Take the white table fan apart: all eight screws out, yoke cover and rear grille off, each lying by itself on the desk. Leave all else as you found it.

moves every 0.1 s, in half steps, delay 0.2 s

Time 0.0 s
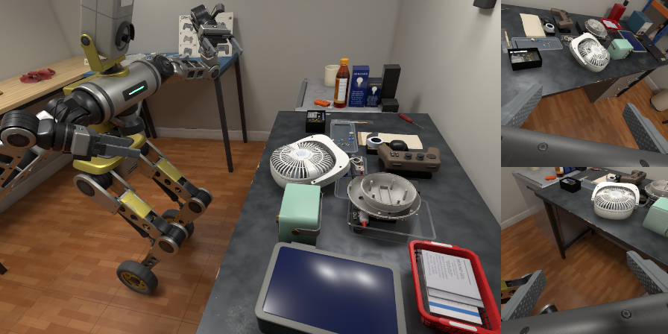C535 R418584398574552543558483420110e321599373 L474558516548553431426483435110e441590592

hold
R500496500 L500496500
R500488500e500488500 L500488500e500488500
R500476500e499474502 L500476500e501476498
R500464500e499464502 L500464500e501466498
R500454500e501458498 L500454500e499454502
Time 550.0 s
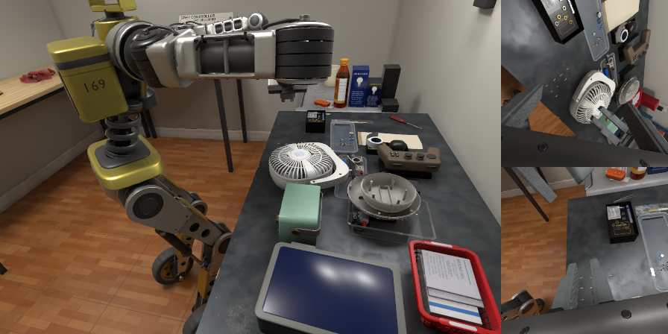C535 R523587462509574566599500486017e517527358 L525578487536577447543436437110e434545539

B500500432
B500500439
B500500448
B500500459
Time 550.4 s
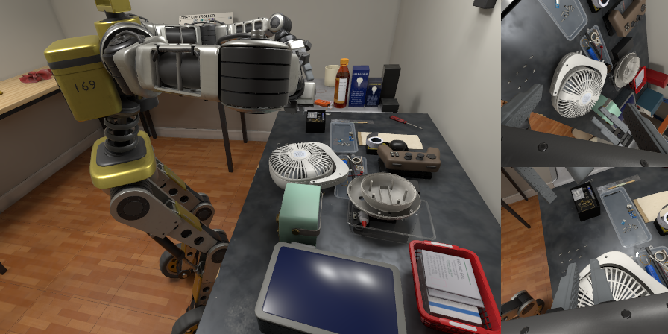C535 R527587436523574563594500465017e498527336 L534578461524577440529436429110e457545530

L499500502 B500500471
B500500483
R500500503500498500500 L499500504
hold
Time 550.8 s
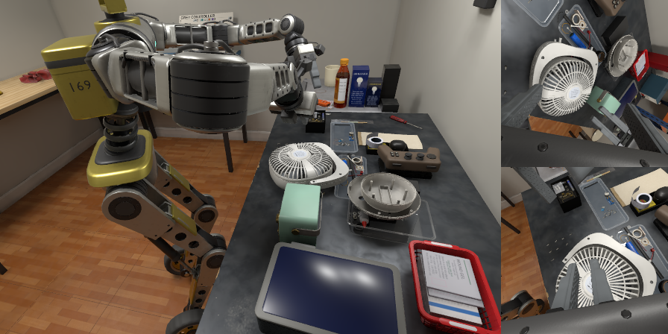C535 R527587423530574560589500455017e485527326 L537578446517577438520436426110e469545523

hold
hold
hold
R495530494 L498528499
R491562488 L498558496500502500500
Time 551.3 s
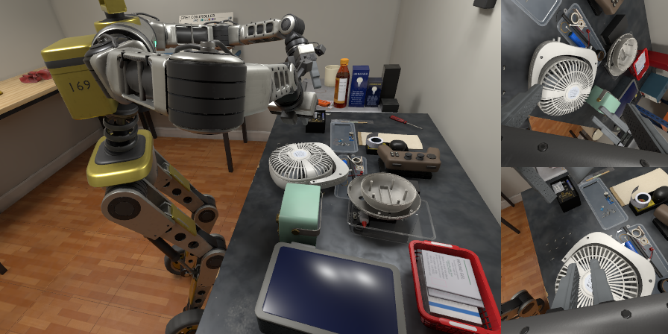C535 R527587423530574560590500456017e484527325 L537578446517577438520436426110e470545523

R489580484500502500500 L498582493
R491582486 L498588493500504500500
R494572491 L496588492
R497558498 L499580492500502500500e499532482
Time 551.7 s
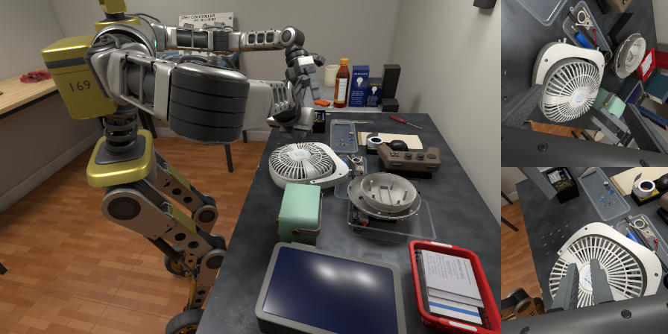C535 R525597421530574560589500455017e484531325 L536589446516577438519436426110e469551522

R500542500 L503570490
R500530500 L502560487
R500522497 L504554485
Re508500509 L505550486
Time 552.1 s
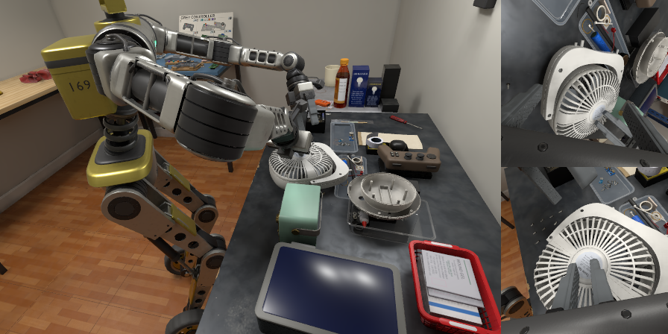C535 R524610420530574561589500455017e485537326 L536606444515577437518436426110e468559518

L506540485
R498522496495502504500 L506528482
L506510485501500496500
L503494490502500491500
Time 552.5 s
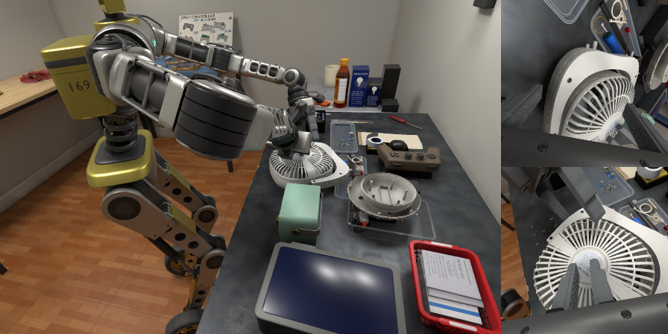C535 R524610420531573561589499455017e485537326 L537616441515577437518436426110e468564513

L501488496503500490500
L501484496502500491500
L501482496502500491500
L500484497502500491500
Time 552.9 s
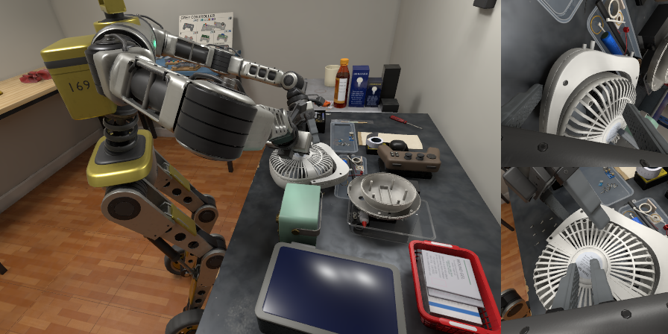C535 R524610420531573561589499455017e485537326 L537617439519577439515436425110e468564513

L500484497502500491500
L499484494500500490500
L499484494500500490500
L499484494502500491500
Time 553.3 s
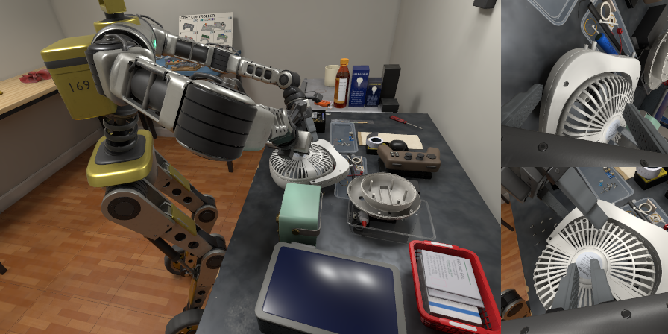C535 R524610420531573561589499455017e485537326 L537615439524576440510437423110e467564515

L496484495502500491500e500486513
L496484495500500490500
L496484495500500490500
L498484493502500491500
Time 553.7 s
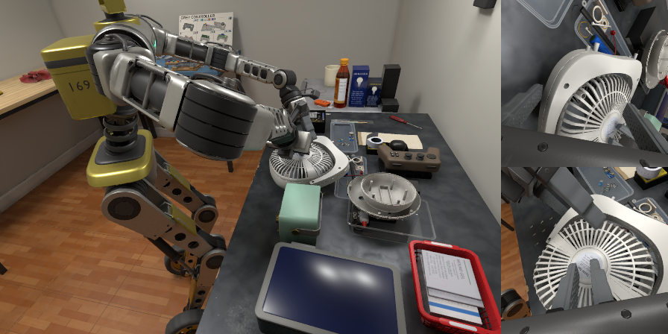C535 R524610420531573561589499455017e485537326 L536613438530575442506437422110e466562518

L495486494502500491500
L495486494502500491500
hold
hold
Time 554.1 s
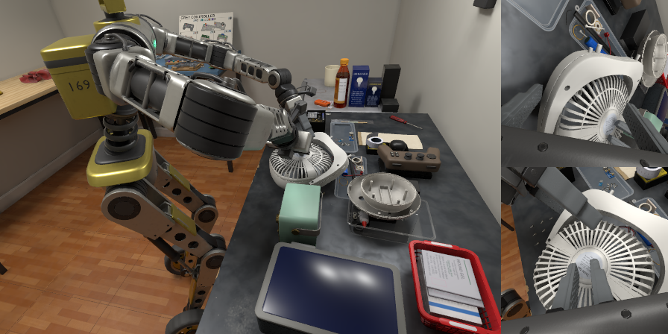C535 R524610420531573561589499455017e485537326 L535611438536574443501439421110e465561521

hold
L500494497
L496492509
L492484524498502499494
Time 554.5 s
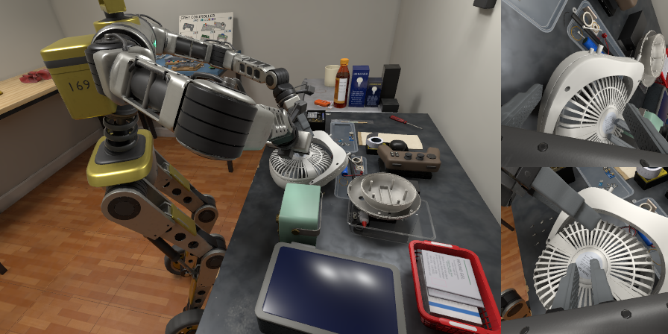C535 R524610420531573561589499455017e485537326 L535611438537574444500439420110e465561521

L486466535505504494500
R498518496 L483450535512506484488
R498494493 L483436530521510473500
R497466490496502505497 L486434525527512465490
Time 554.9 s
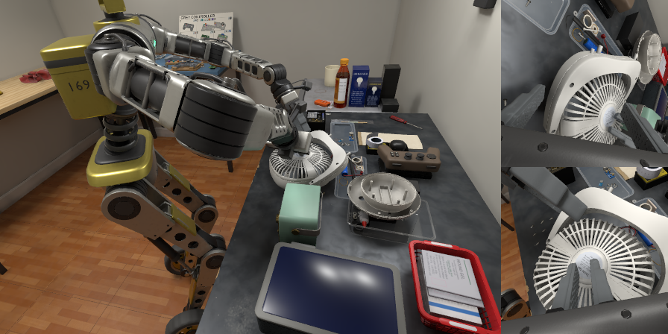C535 R524610420531573561589499455017e485537326 L533607443538573444497440420104e463559526

R506442495500510507500 L492452517530514460500
R516440502500520513500 L496476512531516459491
R530460510499532522500 L500500507531516459500
R538480516501544528496 L502512504531516459491
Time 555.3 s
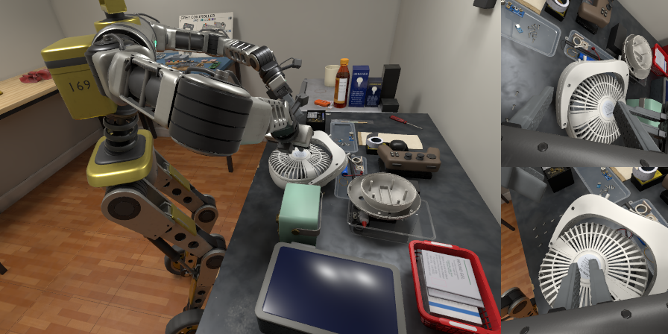C535 R524603419531575559588502452014e484533324 L530594448552571453477459412082e461552533

R540492517501550531500e539490542 L503520502531516459500
R538494516501552531500 L504518501531516459492
R536494515501552528500 L504522498530514460500
R535494514502552527500 L506522495530514460494
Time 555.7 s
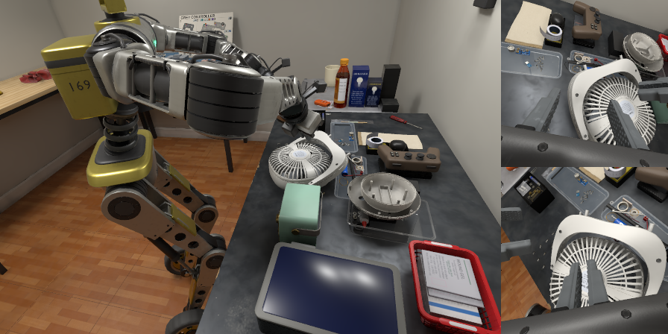C535 R532598421532580550568517429009e489531330 L530595449568562461458490410064e459554534

R532496514504552528500 L507524490528514463500
R529496512504552528490 L507522488523512467500
R527496511504552528500e524490541 L502514491513508480500
R524496511504552528500
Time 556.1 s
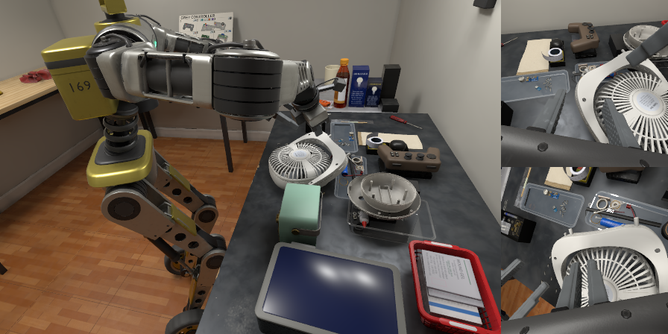C535 R539596425532586539531530410009e496530338 L531600448580549466450523417050e458561532

R524496511503552525500
R523500510503552525500
R520500510505552526500
R517498510507552528500
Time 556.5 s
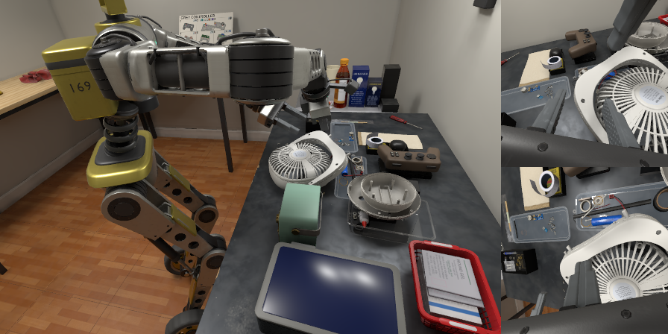C535 R545595427527592530487534407000e501528346 L531602447583543465450533420050e457564531

R517498510506552525500
R517500508506552525500
R517500508508552526500
R516500509508552526500
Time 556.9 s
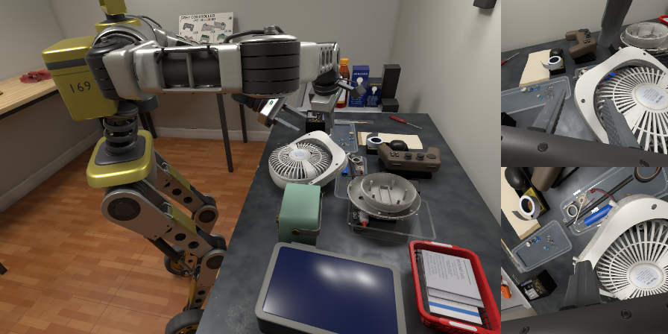C535 R549595429519595525447531422000e504529353 L531602447583543465450532420050e457564531

R513500510508552526500e509500527
R513498510508550526500
R510500507507546523500
R508502506505538519500
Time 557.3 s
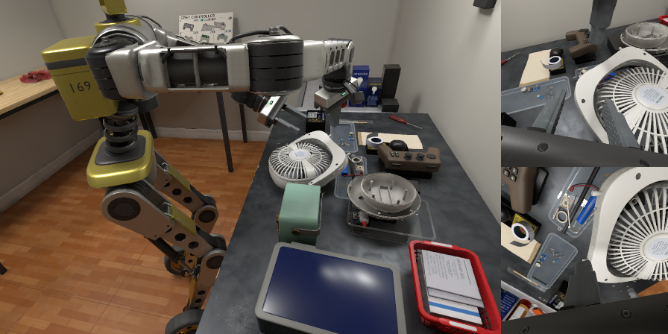C535 R552595431510596525416521451000e506530359 L532602447583543465450532420050e457564531

R505500504504522511500
hold
hold
hold
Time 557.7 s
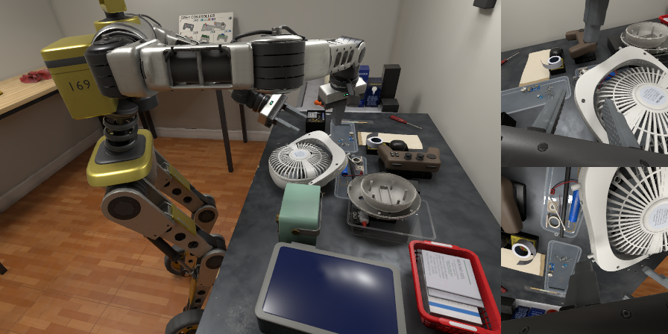C535 R554595432503596528403510476000e507531362 L531602447583543465450532420050e457564531

R497516510 L519514492500500500495
R496532522 L536526485500500500493
R496540525 L538528483
R496538522 L532522487
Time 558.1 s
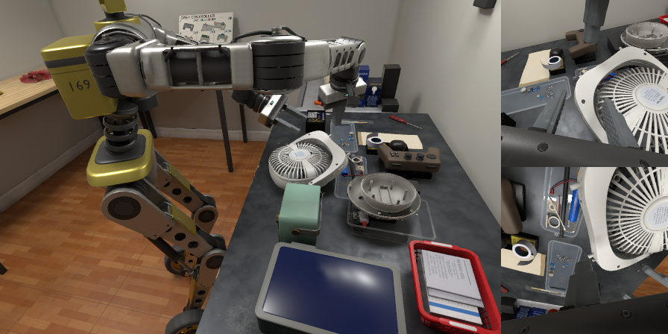C535 R554596433503596528403510477000e507531362 L533603446583543466450532420045e458564530

R497530518 L528518489
R499524512 L526514489
R500514503 L515508494
hold
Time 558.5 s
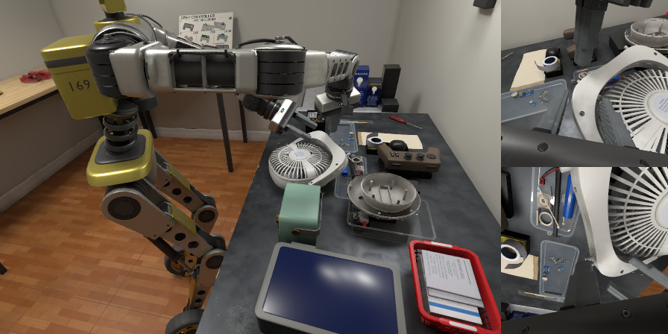C535 R553604438503596528403510476000e508535367 L540608443583543465450532420043e461566523

R500500500 L500500500
L500500500500500500460
L500500500500500500460
L500500500500500500490
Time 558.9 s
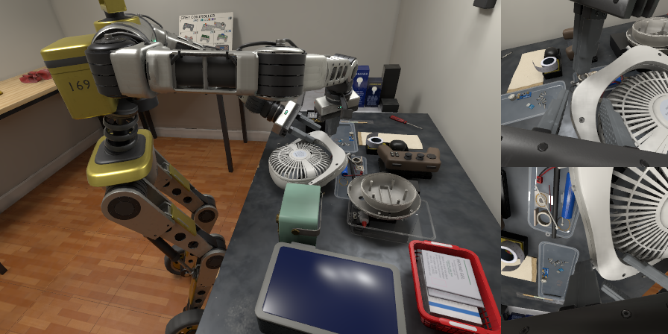C535 R553606438503596528403510477000e508536367 L542609442583543465450532420043e462566522

L500500500500500500490
L500500500500500500490
R500500500499500502500
hold
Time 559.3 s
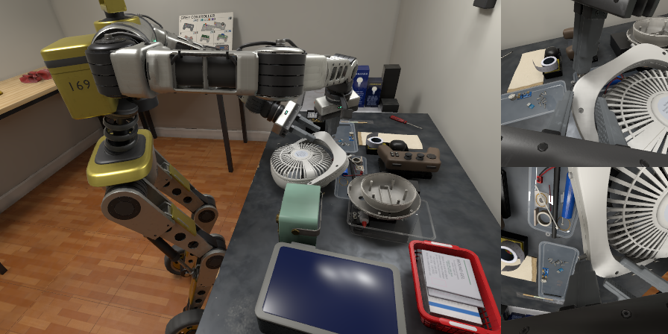C535 R553606438503596528403510477000e508536367 L542609442583543466450532420031e462566522

hold
hold
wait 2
R500506503
R500512503 L498498499
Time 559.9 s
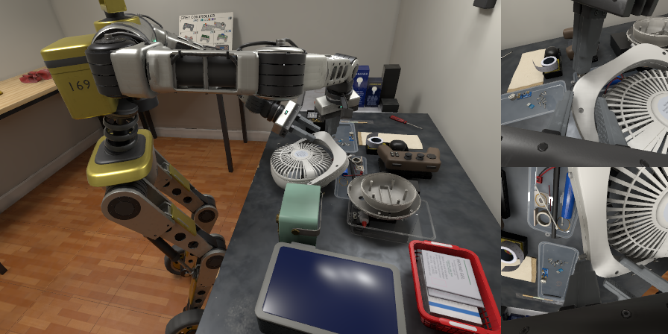C535 R553606438503596527403510476000e508536368 L542609442583544466450532420031e462566522

R500516503 L498490499
R499518502 L498480499
R499516502 L498470496
L498466496
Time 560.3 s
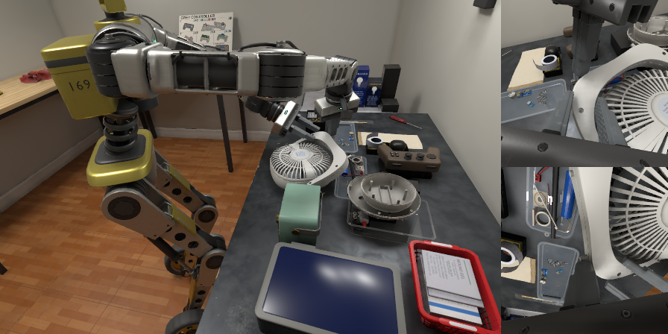C535 R553607439503596528403510477000e508537369 L542609443583545466450532419031e462566522

L498468499
L498472499
L500480500
hold
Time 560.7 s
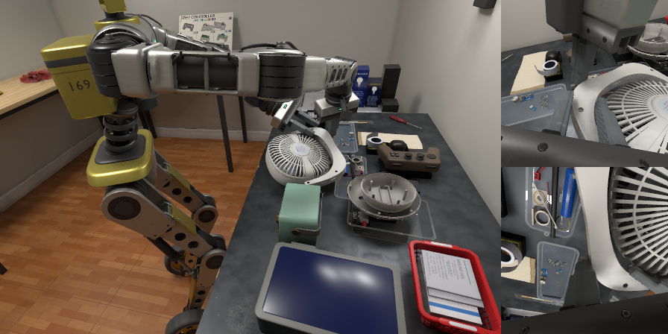C535 R553608440503596528403510476000e508537369 L541604442582545466449531420031e463563523

hold
L499494502
hold
hold
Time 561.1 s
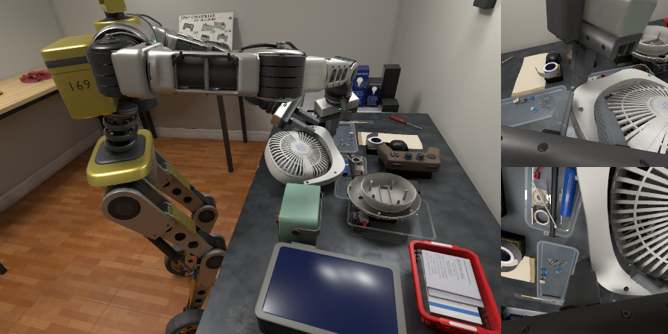C535 R553607440503596528403510477000e508537369 L541602442582545466449531420031e464562523

hold
hold
hold
hold
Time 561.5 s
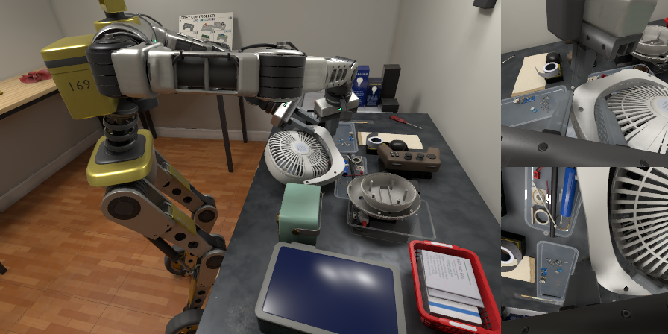C535 R553607440503596528403510477000e508537369 L541602442582545466449531420031e464562523

hold
hold
L499502502
L502510501
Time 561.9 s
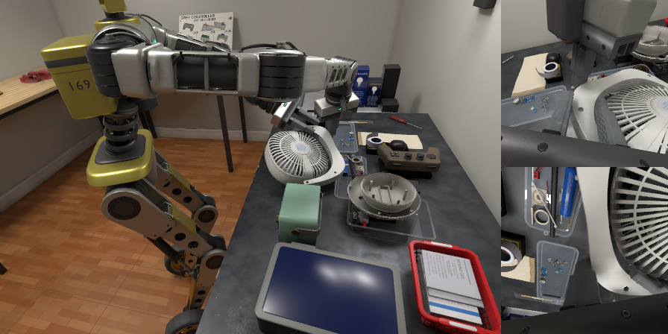C535 R553607440503596528403510477000e508537369 L541602442582545466449531420031e464562523

R501508496 L503520502
R500498497 L503524502
R498482499 L504526505
R497468500500500500500 L502526504
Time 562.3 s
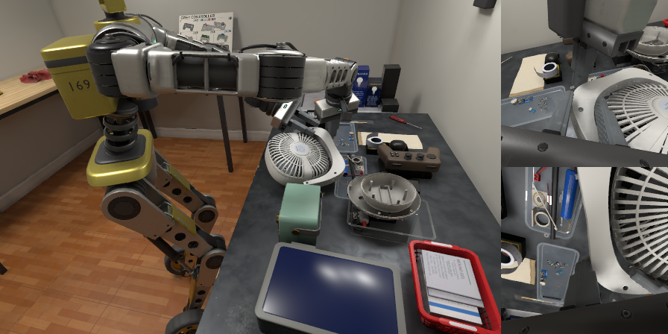C535 R553608439503596528403510477000e508538369 L542604442583543464449531420031e463563523

R497460500 L503520502
R495462496500498500527 L500518500
R484472491498492499500 L500512500
R471486485498486496539
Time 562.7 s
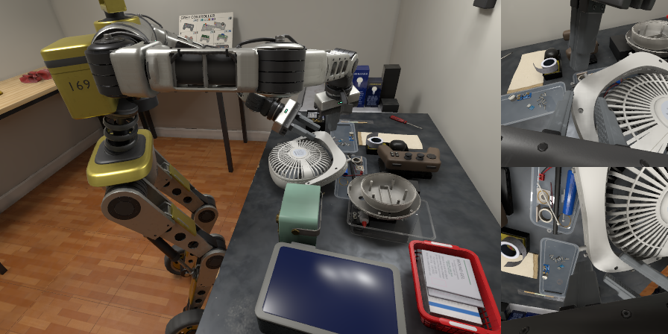C535 R553602439503596527403510477003e508535368 L542608442583543465450531419030e462566522

R463500482496480495500
R460510483496478495532
R459514481496478495500
R463512482496480495500
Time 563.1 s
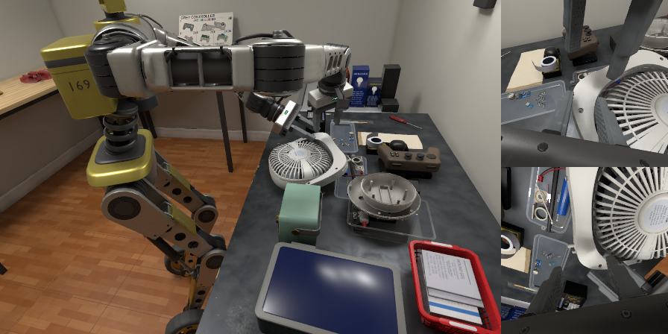C535 R546600436503597526407512465073e507532363 L542609442583543465450531419030e462566522

R476508489
R492504497500496500500
hold
R500500500
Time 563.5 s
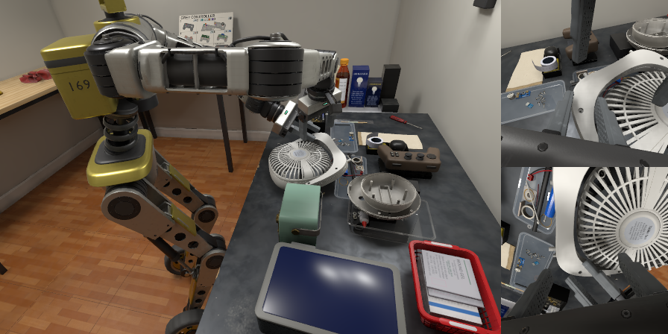C535 R540602433503597524412514455088e506532357 L542609442583543465450531419030e462566522

R500502500500502500500
R504516498501508498500
R506530495502516497500e500502497
R505532494501516496500e500504500
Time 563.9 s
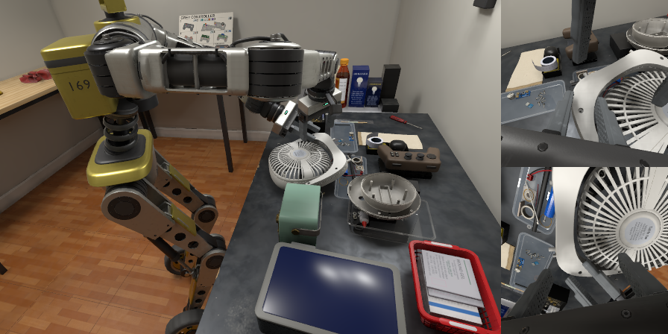C535 R540602433504597525412515456088e505532357 L542609442583543465450531419030e462566522

R504524498501510496500
R501520498501506498500 L499498502
R501516498 L498496503
R501518498 L498494503
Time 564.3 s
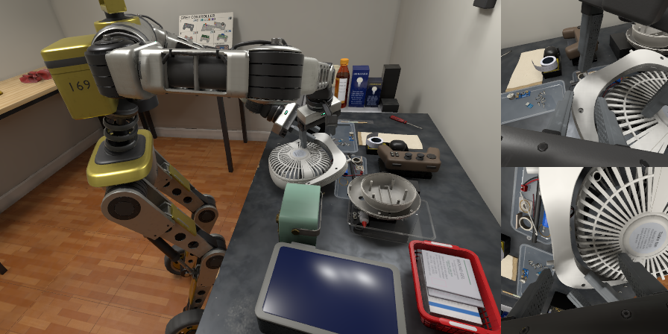C535 R541608432508596525408517464088e505534357 L542609442583544465450531419030e462567522

R500520497 L498492503
R499518494 L498490503
L500492503500502500513
L500496503
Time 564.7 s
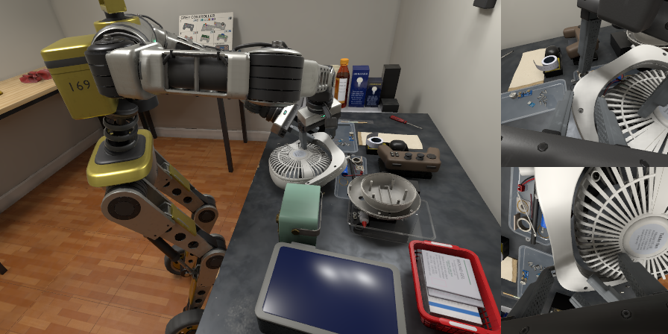C535 R541609433508596526408517466088e505535357 L541609443583544466450533420030e462566522

L499504502
hold
L503504500
hold
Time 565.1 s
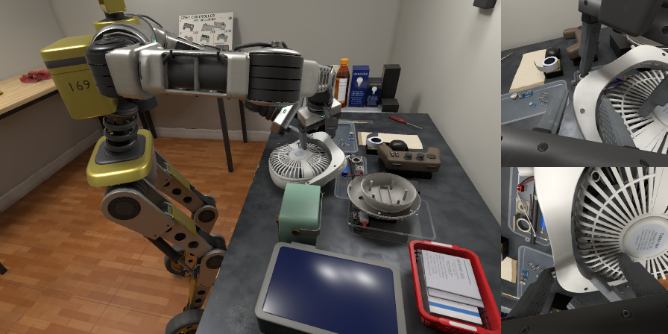C535 R541609433508596526408517466088e505535357 L541608443583544465449533420043e462566523

hold
L505502496499504502500
L510504493499508502500
L514504491499510502500
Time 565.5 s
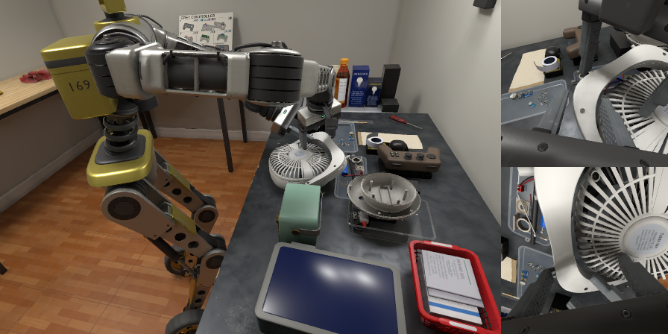C535 R541609433508596526408517466088e505535357 L542609443583544465449533420043e462566523

L514502491502510501500
L509500494502508501500
hold
hold
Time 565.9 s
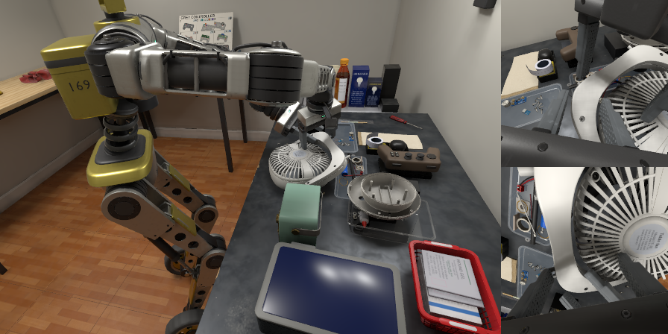C535 R541609433508596526408517466088e505535357 L544609441580544459443532424043e463564522

L500502500
L500502500500500500460
L500502500500500500460
L502500501500498500466
L503500500
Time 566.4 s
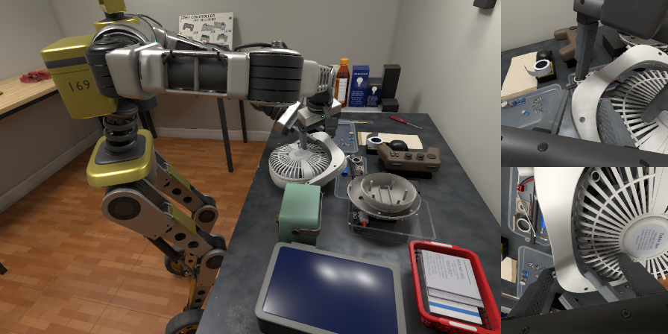C535 R541609433508596526408517466088e505535357 L544609441579545458442532425034e464563522

hold
hold
hold
hold
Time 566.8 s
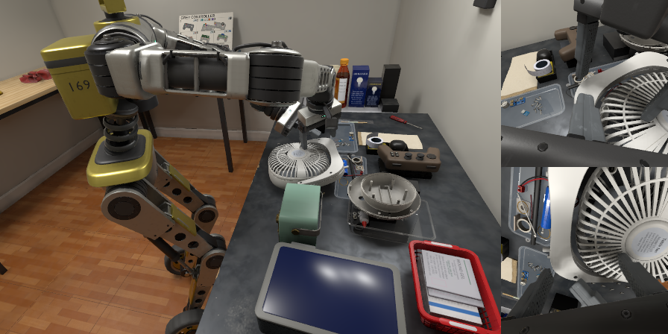C535 R542609433508596526408517466088e505535357 L544609441580545459443532424000e464563522

hold
R500502497498500499500 L492494514506518499500
R498488496498504499500 L484492528511538498500
R502480494500512497500 L489502534514550498500
R503482490502518497500 L498516529516554499500
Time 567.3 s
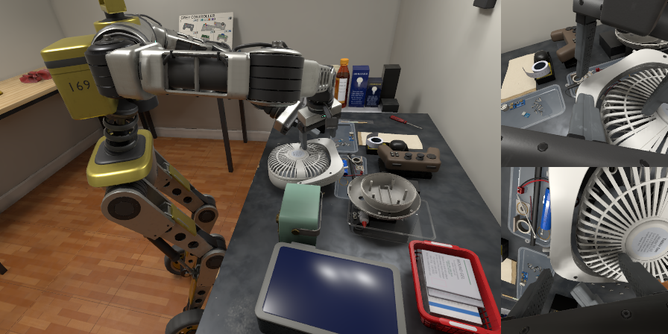C535 R541609432508597525407516466088e505535357 L543608443576545453437534430000e464561524

R505494486501522498500 L509526527516554499500
R502506487500520500500 L512532524517554498500
R502514491500512500500 L506540515516554499500
R500520497 L501546506516548499500
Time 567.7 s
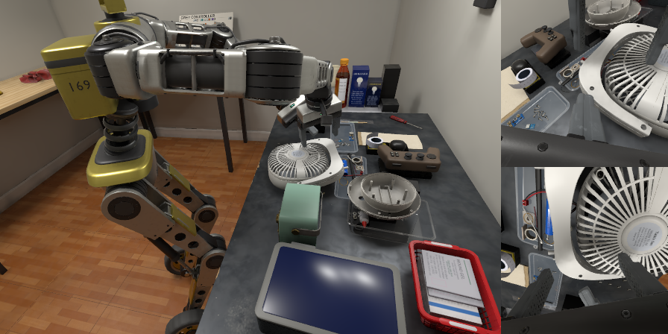C535 R542607430512596524404517479088e505533355 L543612449554551433416541464000e467547527

R500520500 L500542493510532500500
R500522500 L502534484504516501500
R500522500498500499500 L507526478
R500522500 L510520477500502500500
